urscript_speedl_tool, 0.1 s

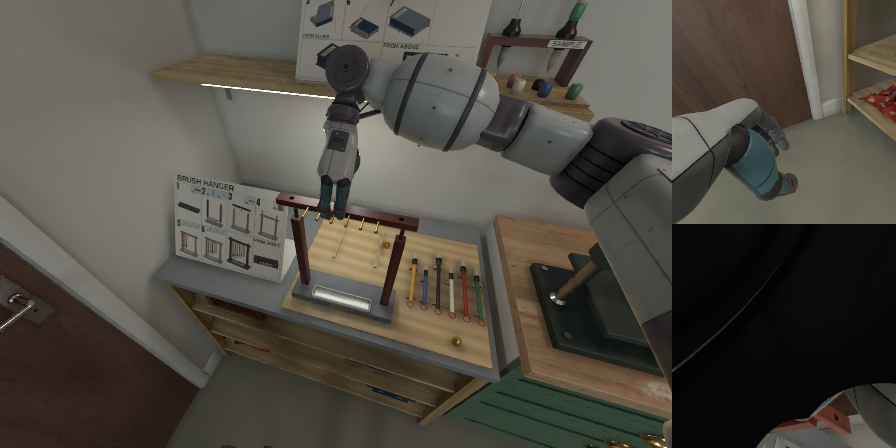R 7 361 428, -3 100 2, -30 1 -95, 20, tips 22 37 153, 30 76 154, 5 77 154. L -329 1172 74, -2 97 25, 97 7 -22, 40, tips 21 -27 153, 30 -88 154, 6 -88 155. Base. Camera 1537, 0 70 72, 100 0 0

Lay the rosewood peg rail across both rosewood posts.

speedl(in_tool([0.017, 0.007, 0.021, -0.04, 0.01, 0.00]), a=5) # right
rq_move(245) # right
set_thumb([0.000, 0.000, 0.000]) # right
set_index([0.000, 0.000, 0.000]) # right
set_middle([0.000, 0.000, 0.000]) # right
speedl(in_tool([0.000, 0.000, 0.000, 0.00, 0.00, 0.00]), a=5) # left
rq_move(169) # left
set_thumb([0.000, 0.000, 0.000]) # left
set_index([0.000, 0.000, 0.000]) # left
set_middle([0.000, 0.000, 0.000]) # left
set_base([0.000, 0.000, 0.00])
